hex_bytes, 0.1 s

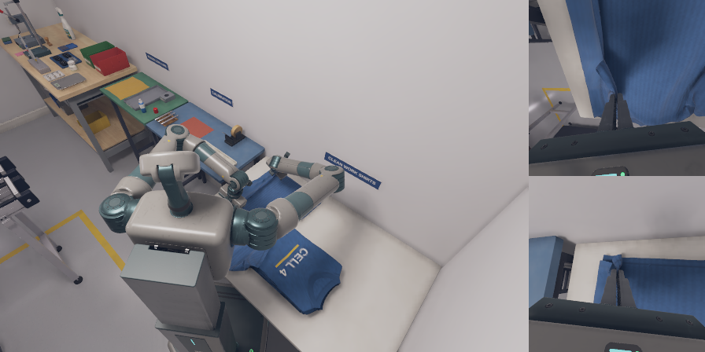R 71 1246 1155, 2 85 53, 65 39 -66, 4. L -184 1163 803, -29 96 -3, 76 21 -61, 4. Base. Camera 1276, 0 74 67, 100 0 0

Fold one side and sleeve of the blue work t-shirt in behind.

800800800800800800F517F987183B8547FD7CFF38800800800
